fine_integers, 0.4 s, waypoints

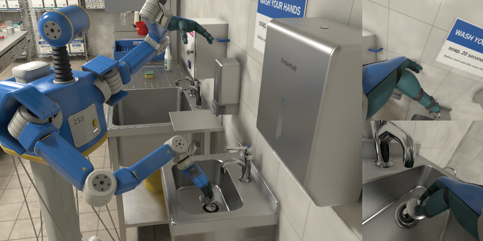R 621 70 931, 23 30 -93, 79 -62 0, 6, tips 15 32 124, 15 62 125, 7 45 63. L 488 264 1463, 72 -46 -51, -51 -86 5, 96, tips 15 12 123, 21 -106 124, 4 -106 125. Base. Camera 959 -894 1734, -38 81 -44, 91 42 0
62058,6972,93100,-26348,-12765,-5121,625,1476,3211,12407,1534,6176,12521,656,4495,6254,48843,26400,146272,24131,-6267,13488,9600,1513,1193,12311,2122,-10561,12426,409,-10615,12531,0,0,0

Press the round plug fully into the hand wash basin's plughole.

62295,9391,89804,-26486,-12581,-5151,0,1678,4719,11934,1840,4651,12008,654,4498,6245,48831,26340,146281,24126,-6298,13511,9600,1512,1192,12311,2122,-10561,12426,409,-10614,12531,10,17,2
